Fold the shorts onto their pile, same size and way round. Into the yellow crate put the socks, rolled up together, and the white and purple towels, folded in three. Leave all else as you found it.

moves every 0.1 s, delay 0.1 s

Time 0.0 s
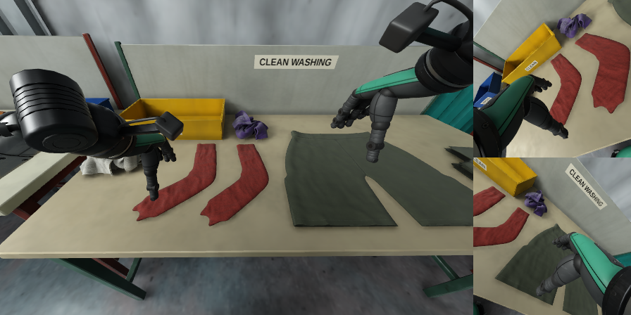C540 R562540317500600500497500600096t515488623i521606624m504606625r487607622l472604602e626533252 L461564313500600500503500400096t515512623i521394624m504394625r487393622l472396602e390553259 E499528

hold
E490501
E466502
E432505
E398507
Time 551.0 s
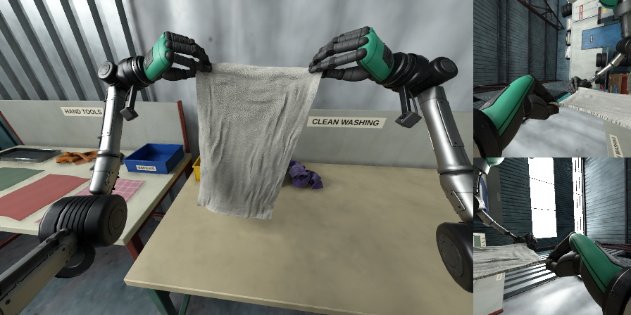C529 R548498349417517553449438440000t514539625i519551626m504550626r487547622l472549609e595558280 L484498355592516536462562569000t513465626i517449625m505451626r487453621l472451609e435560298 E506524

R500520499e492529509 L499520499e506526506
R500520499e492528509 L500520499e505526506
R500520499e492528509 L500520499e504526506
R500520500e493528509 L500520499e505527506
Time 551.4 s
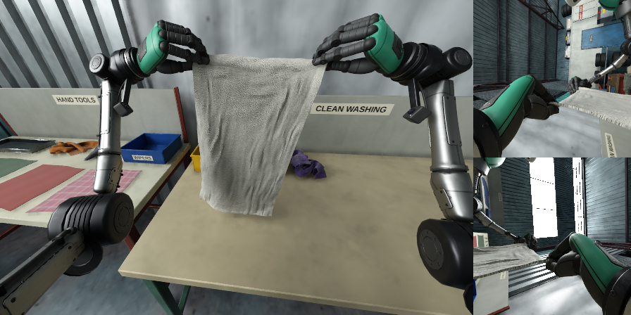C531 R547497345417517553449438440000t514539625i519551626m504550626r487547622l472549609e590561280 L484497352592516536462562569000t513465626i517449625m505451626r487453621l472451609e438561297 E506524

R500519499e493528509 L499520499e505527507
R500518498e493528510 L499519499e505526508
R500515497e493526512 L500515498e504524509
R500509497e492519511 L500508497501500500500e504517509
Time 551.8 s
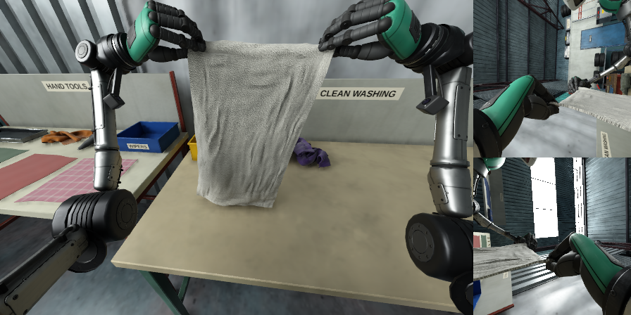C534 R547495340417517553449438440000t514539625i519551626m504550626r487547622l472549609e587561279 L483495347592516536462562569000t513465626i517449625m505451626r487453621l472451609e439561295 E506524

R500501497501500500500e493508508 L499501496e504508505
hold
hold
hold
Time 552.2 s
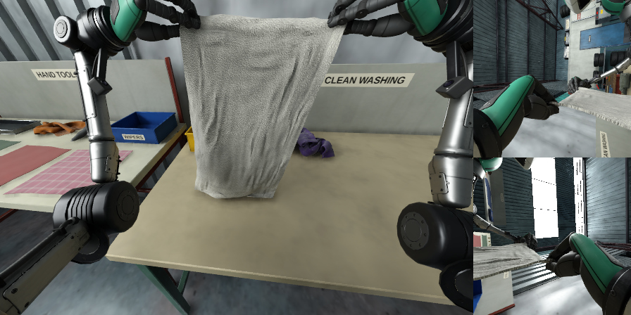C535 R547490337417517553449439440000t514539625i519551626m504550626r487547622l472549609e584559280 L483490343592516536462561569000t513465626i517449625m505451626r487453621l472451609e440559294 E506524

hold
R500501501
hold
hold
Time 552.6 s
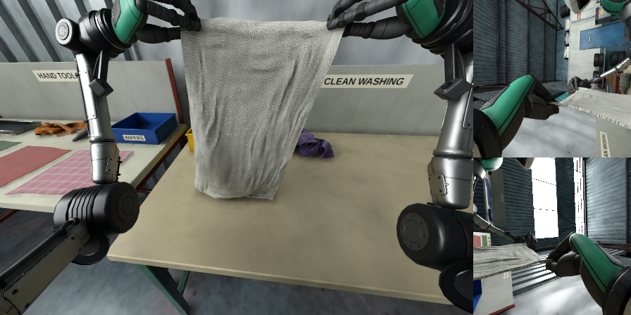C535 R547491337417517553449439440000t514539625i519551626m504550626r487547622l472549609e584560280 L483491343592516536462561569000t513465626i517449625m505451626r487453621l472451609e440559294 E506524

hold
L500500500
hold
hold
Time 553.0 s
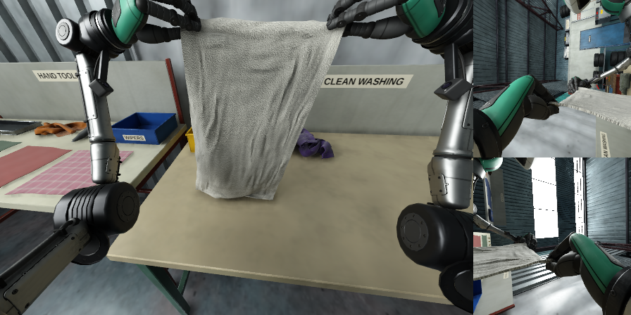C535 R547491337417517553449439440000t514539625i519551626m504550626r487547622l472549609e584560280 L483491343592516536462561569000t513465626i517449625m505451626r487453621l472451609e440559294 E506524

hold
hold
hold
hold
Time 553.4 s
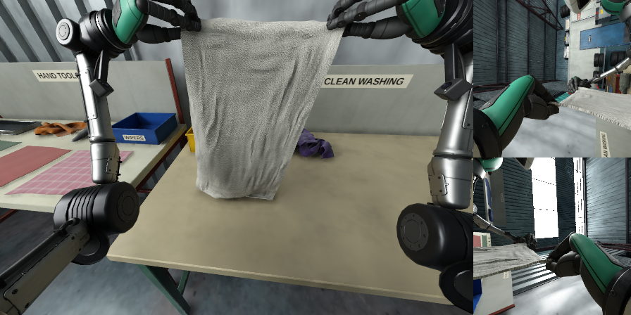C535 R547491337417517553449439440000t514539625i519551626m504550626r487547622l472549609e584560280 L483491343592516536462561569000t513465626i517449625m505451626r487453621l472451609e440559294 E506524

hold
hold
hold
hold
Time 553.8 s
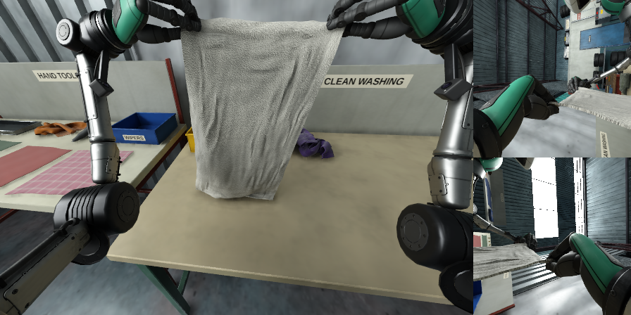C535 R547491337417517553449439440000t514539625i519551626m504550626r487547622l472549609e584560280 L483491343592516536462561569000t513465626i517449625m505451626r487453621l472451609e440559294 E506524

hold
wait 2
R500496500 L500496500
R501492500 L500491500e493494501
R501487501 L501487501e489490502
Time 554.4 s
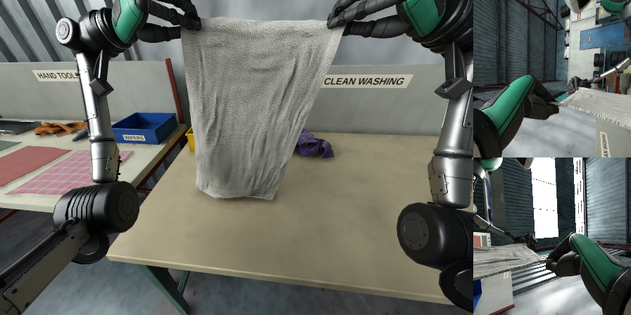C535 R547490337417517553449439440000t514539625i519551626m504550626r487547622l472549609e584559280 L483490343592516536462561569000t513465626i517449625m505451625r487453621l472451609e440559294 E506524

R501484503 L500484502e491487502
R501482505 L500483504
R501483507 L501483506
R502486509 L502486509
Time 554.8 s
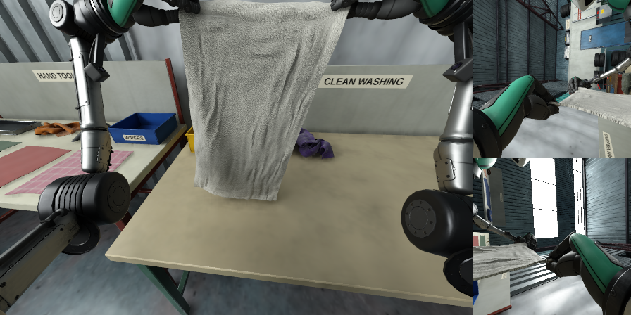C535 R547484339417517553449439440000t514539625i519551626m504550626r487547622l472549609e584554282 L483484345592516536462561569000t513465626i517449625m505451626r487453621l472451609e437553296 E506524

R502488512 L501487511
R501490514 L501490513
R501492514 L501492514500499500500
R501494512 L501494513
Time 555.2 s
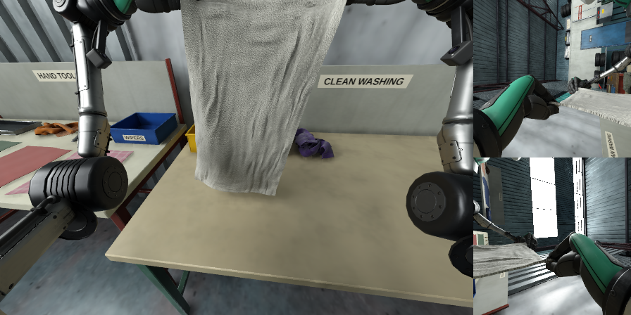C535 R548479344417517553449439439000t514539625i519551626m504550626r487547622l472549609e583546284 L484479350592516536462562569000t513465626i517449625m505451625r487453621l472451609e438546297 E506524

R501496510 L501496510
hold
hold
hold
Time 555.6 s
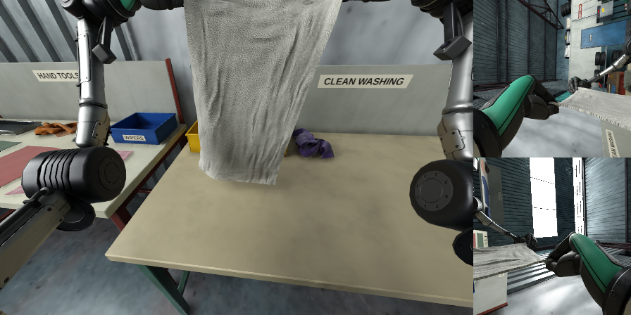C535 R548478347417517553449439439000t514539625i519551626m504550626r487547622l472549609e583541284 L484478353592516537461561569000t513465626i517449625m505451625r487453621l472451609e438541298 E506524

hold
hold
hold
R500500500
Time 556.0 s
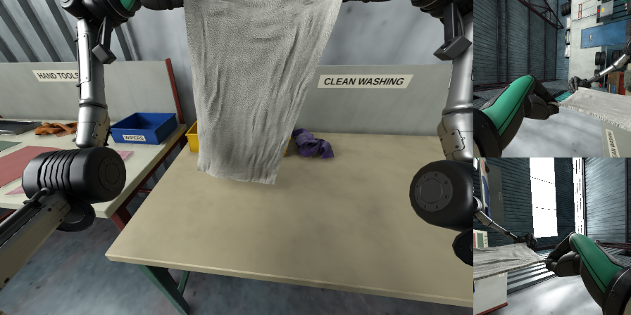C535 R548478347417517553449439440000t514539625i519551626m504550626r487547622l472549609e583541284 L484478353592516537461562569000t513465626i517449625m505451625r487453621l472451609e438541298 E506524

L500499500
hold
hold
hold
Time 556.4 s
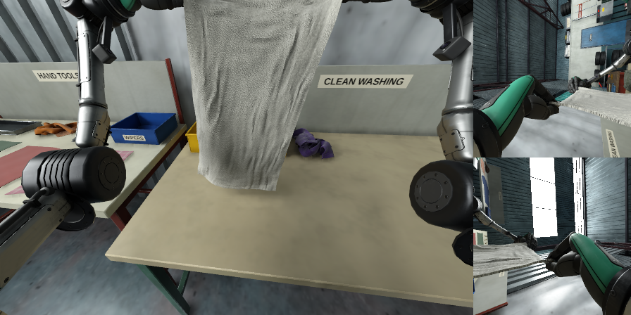C535 R548478347417517553449439440000t514539625i519551626m504550626r487547622l472549609e583541284 L484478353591516537461561569000t513465626i517449625m505451625r487453621l472451609e438541298 E506524

hold
hold
hold
hold
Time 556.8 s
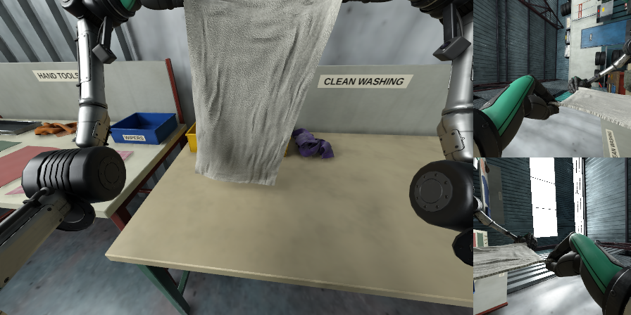C535 R548478347417517553449439440000t514539625i519551626m504550626r487547622l472549609e583541284 L484478353591516537461562569000t513465626i517449625m505451625r487453621l472451609e438541298 E506524

hold
hold
hold
hold
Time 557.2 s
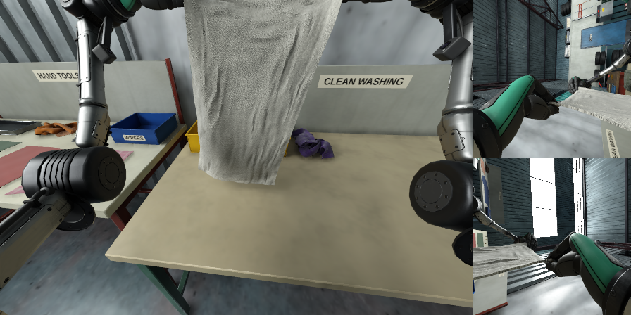C535 R548478347417517553449439440000t514539625i519551626m504550626r487547622l472549609e583541284 L484478353592516537461562569000t513465626i517449625m505451625r487453621l472451609e438541298 E506524

hold
hold
hold
hold
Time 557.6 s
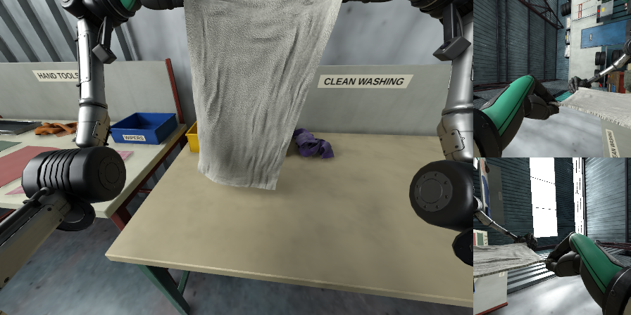C535 R548478347417517553449439440000t514539625i519551626m504550626r487547622l472549609e583541284 L484478353592516537461562569000t513465626i517449625m505451625r487453621l472451609e438541298 E506524

hold
hold
hold
hold
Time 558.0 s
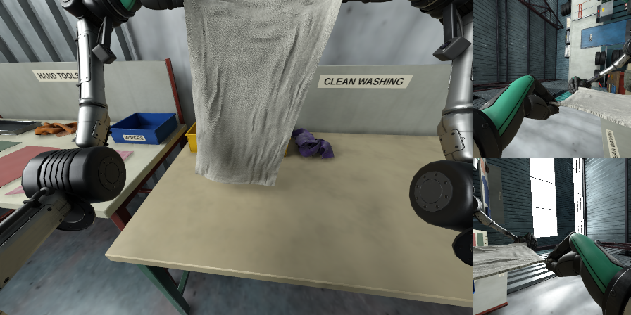C535 R548478347417517553449439440000t514539625i519551626m504550626r487547622l472549609e583541284 L484478353592516537461562569000t513465626i517449625m505451625r487453621l472451609e438541298 E506524

hold
hold
hold
hold
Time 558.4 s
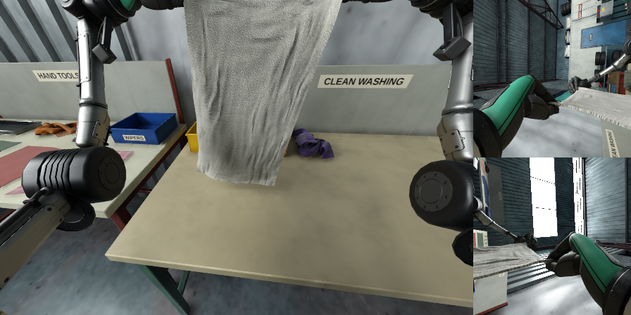C535 R548478347417517553449439440000t514539625i519551626m504550626r487547622l472549609e583541284 L484478353592516537461562569000t513465626i517449625m505451625r487453621l472451609e438541298 E506524

hold
hold
hold
hold
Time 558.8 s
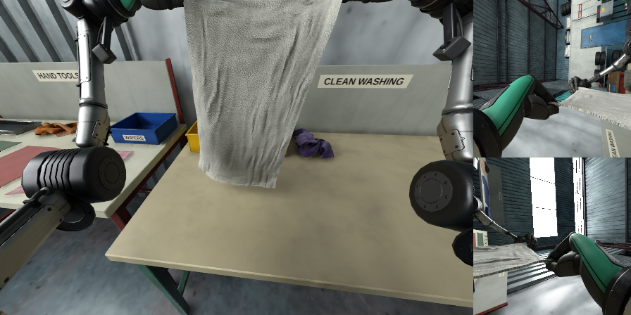C535 R548478347417517553449439440000t514539625i519551626m504550626r487547622l472549609e583541284 L484478353592516537461562569000t513465626i517449625m505451625r487453621l472451609e438541298 E506524

hold
hold
hold
hold
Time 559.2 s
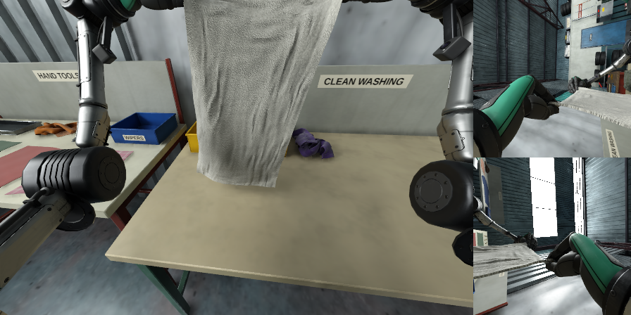C535 R548478347417517553449439440000t514539625i519551626m504550626r487547622l472549609e583541284 L484478353592516537461562569000t513465626i517449625m505451625r487453621l472451609e438541298 E506524

hold
hold
hold
hold
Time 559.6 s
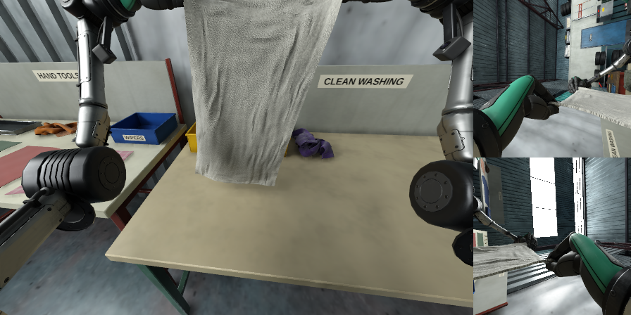C535 R548478347417517553449439440000t514539625i519551626m504550626r487547622l472549609e583541284 L484478353592516537461562569000t513465626i517449625m505451625r487453621l472451609e438541298 E506524

R500499499500500501500 L500497499500500501500
R500499498500500503500 L500494498500500502500
R500500497500500504500 L500491497500500504500
R500500497501500505500 L500488496501500505500
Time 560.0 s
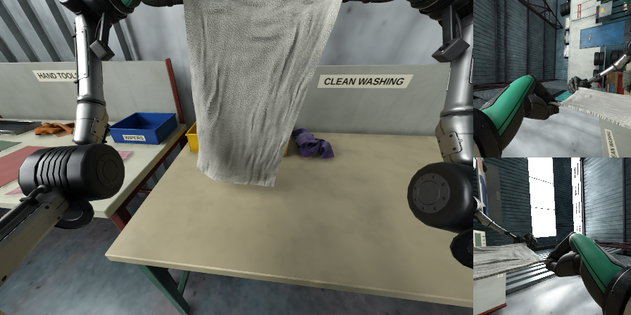C535 R548478347416515553451437440000t514539625i519551626m504550626r487547622l472549609e583542284 L484477353591518537460561569000t513465626i517449625m505451625r487453621l472451609e438540298 E506524

R499500496501500506500 L501486496501500506500
R498500496501500506500 L501484496501500506500m500505497
R498500496501500506500 L501484496500499507500
R499499496501500507500e500513497 L500484495501499507500
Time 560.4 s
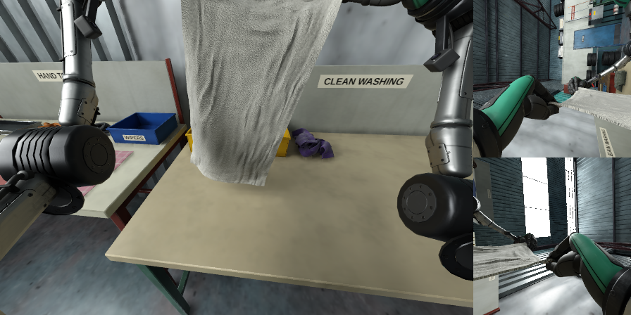C535 R547478345416507553456434439000t514539625i519551626m504550626r487547622l472549609e581547284 L484471352590525537456557569000t513465626i517449625m504451625r487453621l472451609e438532298 E506524

R499500496501500507500e503514496 L500484495501500507500
R499500495501500507500e503513497 L501483496501500506500
R498500496500499507500 L502483496500500506500
R499500496500499507500 L502484496501500507500
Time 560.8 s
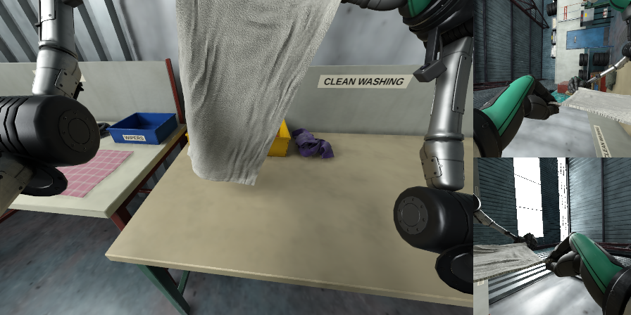C535 R547477344415499553462431438000t514539625i519551626m504550626r487547622l472549609e581553283 L485465350587533537451552570000t513465626i517449625m504451625r487453621l472451609e437521296 E506524

R499500496501500506500 L501485496501500507500
R499500496501500505500e500511496 L500486496501499506500
R499499496500500504500e504508496 L500489497500499504500
R499500498500500503500e504506496 L500492498500500503500
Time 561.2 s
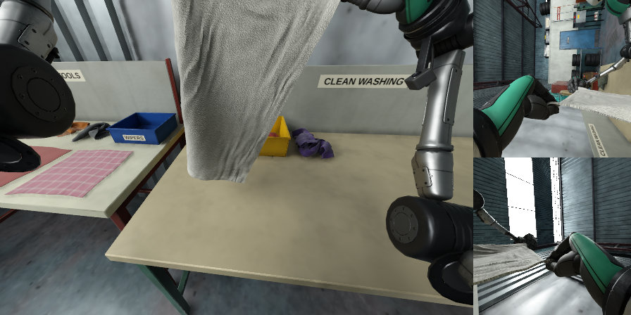C535 R546477343416491553468429438000t514539625i519551626m504550626r487547622l472549609e580557282 L485460349584540537446547570000t513465626i517449625m504451625r487453621l472451609e439508293 E506524

Re502503498 L501496499
hold
hold
L499499500
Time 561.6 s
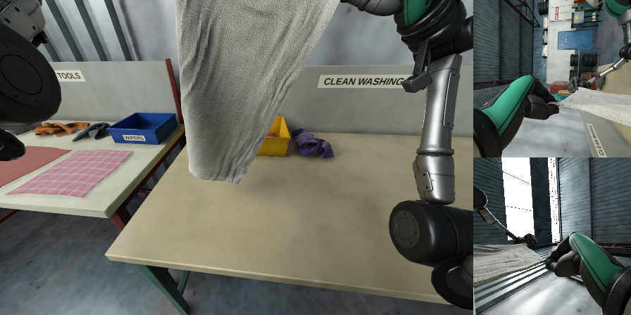C535 R546477342416490553470428438000t514539625i519551626m504550626r487547622l472549609e581559281 L485458348583542537446546570000t513465626i517449625m504451625r487453621l472451609e439502290 E506524

hold
hold
hold
hold
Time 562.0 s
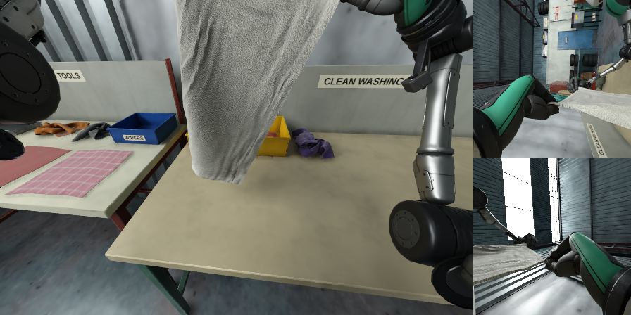C535 R546477342416490553470428437000t514539625i519551626m504550626r487547622l472549609e581559281 L485458348583542537446546570000t513465626i517449625m504451625r487453621l472451609e439502290 E506524

hold
hold
hold
hold
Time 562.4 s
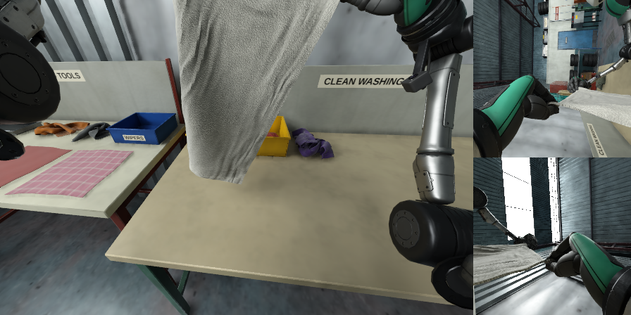C535 R546477342416490553470428437000t514539625i519551626m504550626r487547622l472549609e581559281 L485458348583542537446546570000t513465626i517449625m504451625r487453621l472451609e439502290 E506524

hold
hold
hold
hold
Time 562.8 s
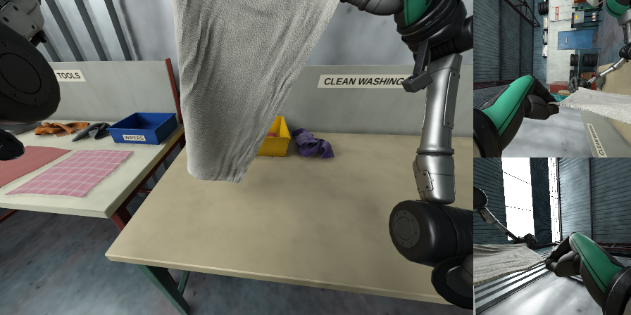C535 R546477342416490553470428437000t514539625i519551626m504550626r487547622l472549609e581559281 L485458348583542537446546570000t513465626i517449625m504451625r487453621l472451609e439502290 E506524

hold
R501500500 L500502500500500499500
R501500501500500499500 L500504501500500498500
R501500503500500497500 L499507503500500497500
